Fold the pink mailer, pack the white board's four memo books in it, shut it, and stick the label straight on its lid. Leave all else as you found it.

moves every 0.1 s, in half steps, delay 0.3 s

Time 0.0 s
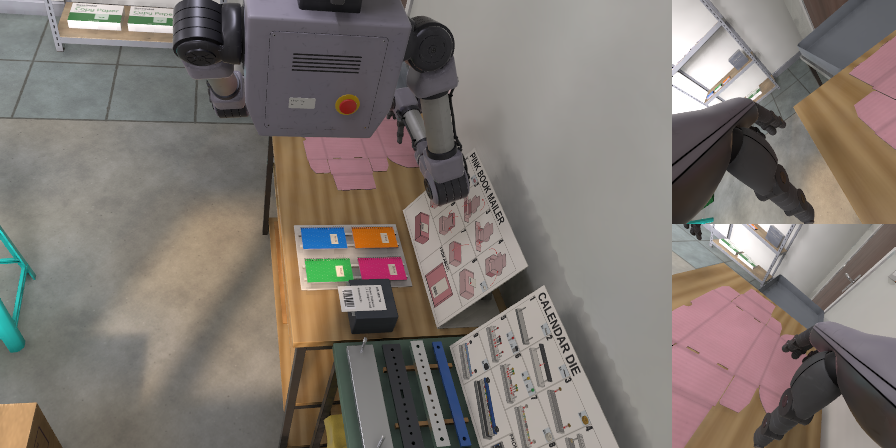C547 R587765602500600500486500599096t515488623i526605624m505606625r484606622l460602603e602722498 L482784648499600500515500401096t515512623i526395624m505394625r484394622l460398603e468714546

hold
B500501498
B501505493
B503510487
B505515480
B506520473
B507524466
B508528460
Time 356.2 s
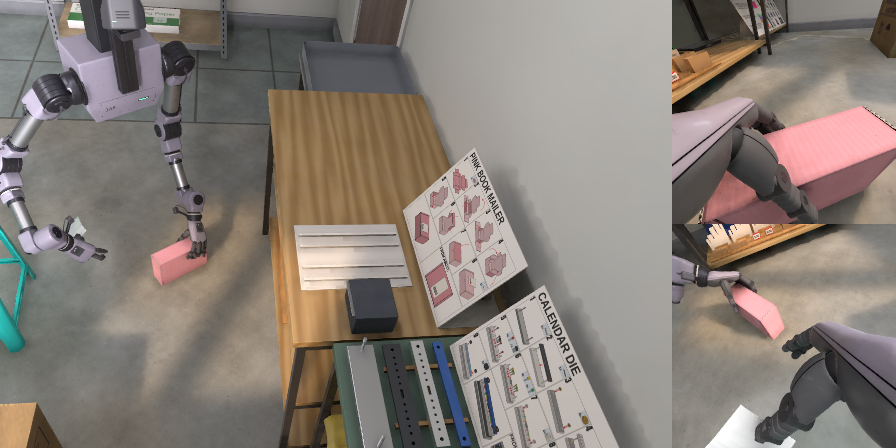C547 R328942599490569572584545469096t516492623i526606624m505606625r489540566l473538559e262865623 L410979631462587469436499576076t518512623i523421626m505421626r486421622l461402605e383882713

Ll500502501
Ll500502501
hold
Ll500502501
hold
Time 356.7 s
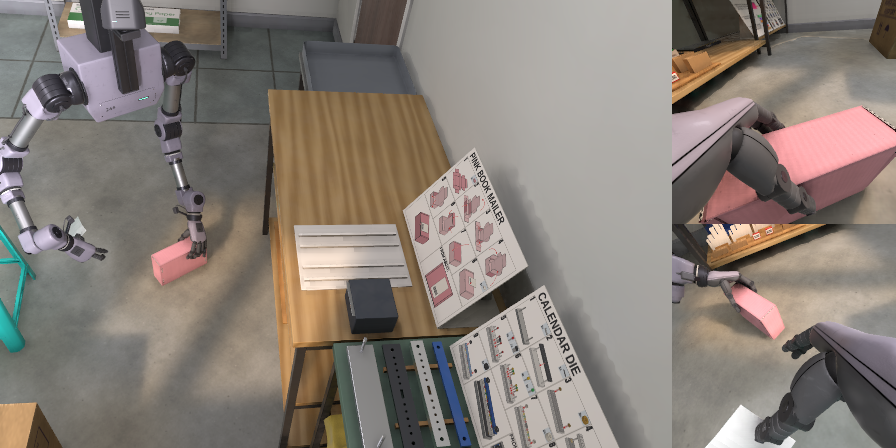C547 R328942600490569572584545469096t516492623i526606624m505606625r489540566l473538559e262865623 L410979631462587468436500577070t519506625i523421626m505421626r486421622l461400604e383882713

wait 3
L491504512
L493500513
L494494512
L496488508
L501484504
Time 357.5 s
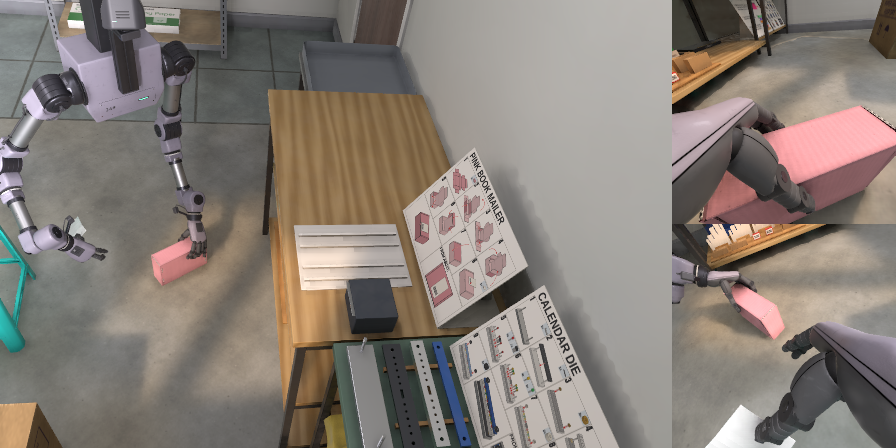C547 R328942599490569572584545469096t516492623i526606624m505606625r489540566l473538559e262865623 L410979632462587468435500576070t519505625i523421626m505421626r486421622l461399604e382882714

L506480501i499519496m500511497r500505499
L507480500
L504482502
L502486503
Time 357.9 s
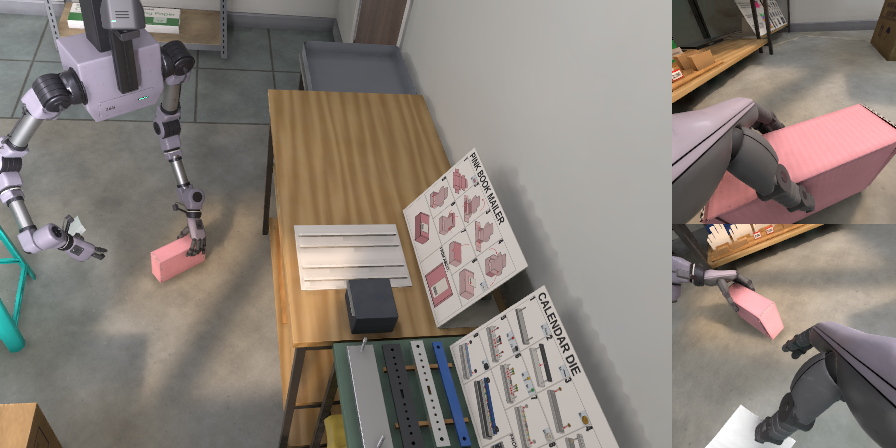C547 R328942600489569572584545469096t516492623i526606624m505606625r489540566l473538559e262865623 L409976634461586468434498575069t519504625i523420626m505420626r486421622l461400604e382882717

L501488502
hold
hold
hold
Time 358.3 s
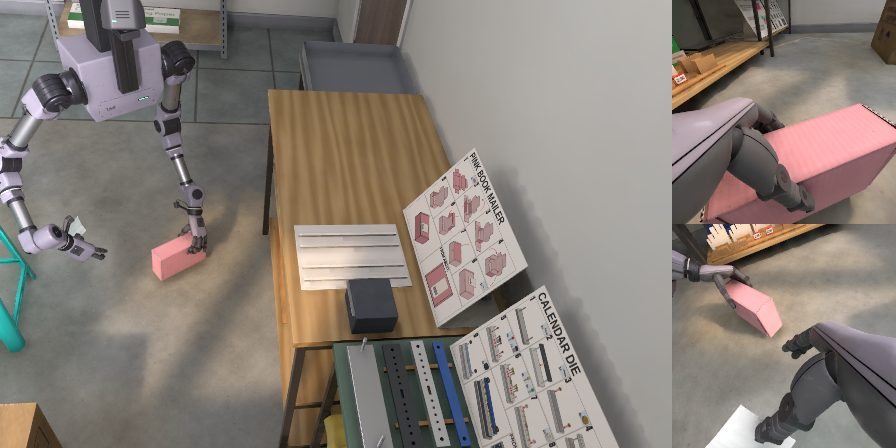C547 R328942600489569572584545469096t516492623i526606624m505606625r489540566l473538559e262865623 L410973634460586467434498575069t519504625i523420626m505420626r486421622l461400604e381881720

hold
hold
hold
hold
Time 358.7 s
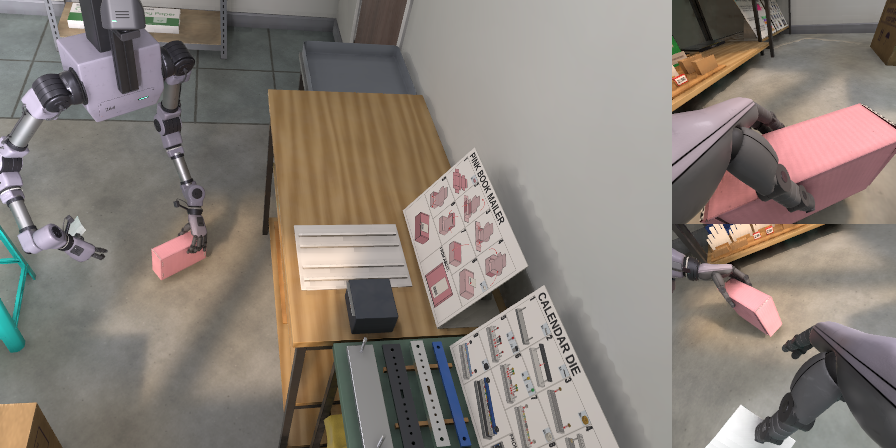C547 R328942600489569572584545469096t516492623i526606624m505606625r489540566l473538559e262865623 L410972634460586467434498575069t519504625i523420626m505420626r486421622l461400604e381881720

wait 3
R500496500 L501496502
R500490500e502492499 L501490502e501490502
R500484500e504482499 L500482500e500480500
R500478500e504476499 L500474497e502474499
R500470497e502470499 L502468499e500470500
